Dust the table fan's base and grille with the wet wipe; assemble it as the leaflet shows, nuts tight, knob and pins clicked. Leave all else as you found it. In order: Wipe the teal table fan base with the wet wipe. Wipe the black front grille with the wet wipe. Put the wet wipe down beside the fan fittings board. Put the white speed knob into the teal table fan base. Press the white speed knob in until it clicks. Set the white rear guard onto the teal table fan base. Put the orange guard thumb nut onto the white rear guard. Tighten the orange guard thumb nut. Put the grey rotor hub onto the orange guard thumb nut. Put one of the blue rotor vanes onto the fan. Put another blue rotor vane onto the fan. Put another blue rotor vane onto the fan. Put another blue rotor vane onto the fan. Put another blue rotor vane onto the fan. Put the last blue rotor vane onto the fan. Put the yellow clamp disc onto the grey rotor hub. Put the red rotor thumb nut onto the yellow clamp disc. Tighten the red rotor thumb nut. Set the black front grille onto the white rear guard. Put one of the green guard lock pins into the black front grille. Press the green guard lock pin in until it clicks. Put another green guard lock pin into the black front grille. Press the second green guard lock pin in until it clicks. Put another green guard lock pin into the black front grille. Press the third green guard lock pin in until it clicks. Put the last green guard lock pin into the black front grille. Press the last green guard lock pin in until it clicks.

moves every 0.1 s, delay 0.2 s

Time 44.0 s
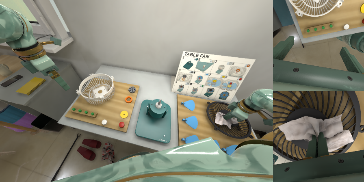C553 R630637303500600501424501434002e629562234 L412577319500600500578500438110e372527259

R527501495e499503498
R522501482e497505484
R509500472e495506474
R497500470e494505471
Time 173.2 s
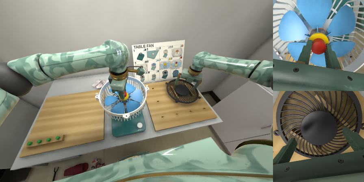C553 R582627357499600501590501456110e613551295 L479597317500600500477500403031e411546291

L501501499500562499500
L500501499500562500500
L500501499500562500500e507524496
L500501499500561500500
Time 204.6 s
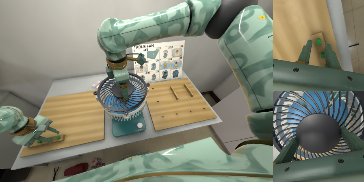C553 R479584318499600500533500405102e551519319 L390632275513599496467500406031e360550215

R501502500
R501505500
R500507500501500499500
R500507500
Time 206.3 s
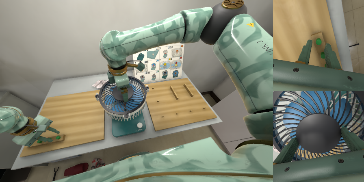C553 R479591318499600501533501405102e550523321 L390634276513599497467501406031e359551216

R500495500 L500508500
R503490500 L500503500500500500480
R513484501
R526483503
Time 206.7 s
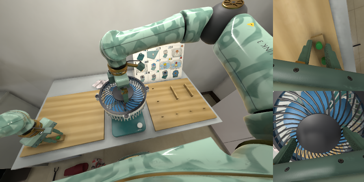C553 R479590318499600501533501405110e550523320 L390639275513599496467501406031e360552216

R544488506
R558492508500500500482
R563495509 L501495500
R565495509 L500490499
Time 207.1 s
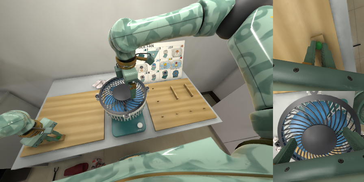C553 R490584320499600501533501405110e562519319 L390639276513599497467501406015e360553217

R564496509 L500485499
R565496508 L502481501
R565496509 L510476509500501500500
R565496509 L520472517
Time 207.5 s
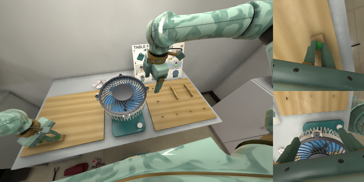C553 R520582324498600501533502405092e595522309 L390634275512599497467501406015e359550215

R565496509 L530468526499502500500
R564496509 L537466532499502500500
R562495510 L541464535500502500500
R558496509 L541464535500502500500e509500550
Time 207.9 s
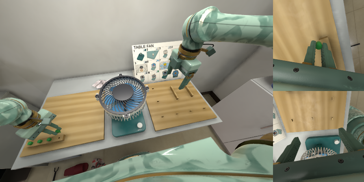C553 R548580328499600501533502405092e615528293 L400622284512599496465501406015e360553226

R544497506 L540464534500503500500
R528498503 L540464535
R513498502 L540465535500502499500
L540464535500502499500
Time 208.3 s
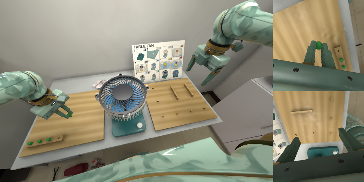C553 R569578330499600501533502405092e623532282 L417606299512599495461500408015e366551248

R501500500 L540464534500502499500
L541465534501502500500
L541468535501502500500
L542471536501502499500
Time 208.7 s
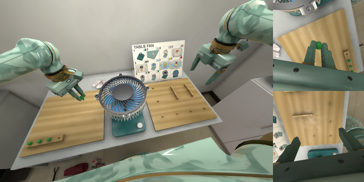C553 R571578331499600501533501405092e623533281 L435590314512599494459500409015e378543269

L544479538500503499500
L546486539
L547493540501502500500
L546498540502502499500
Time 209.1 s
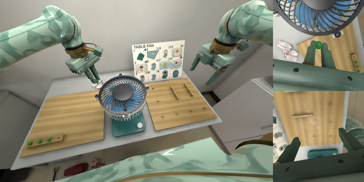C553 R571578331500600501533501405092e623533281 L453579330512599493455499411015e399536285

L538508533502502499500
L528517524
L513514513501500500500
L503506504
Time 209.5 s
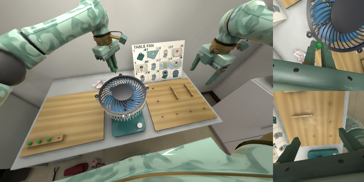C553 R571578331499600501533501405092e623533281 L470579344513599493453500412015e417536293

L499501500
hold
hold
L499501500
